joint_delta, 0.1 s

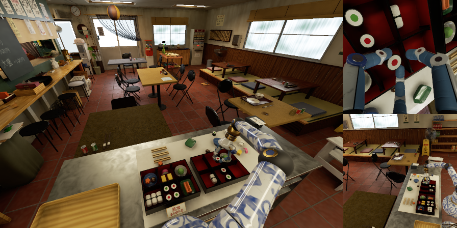R joints 75 69 59 67 -34 89 -63, 432 -319 918, -12 46 -88, 77 60 21, 30, tips 0 -24 146, 18 10 145, -21 12 146. Torso joints 553. Base. Camera 24 122 1597, 79 -27 -55, -32 -95 0

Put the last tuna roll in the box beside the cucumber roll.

R529511519543458584367485t500503499i500501500m502497499 T501 B500500500
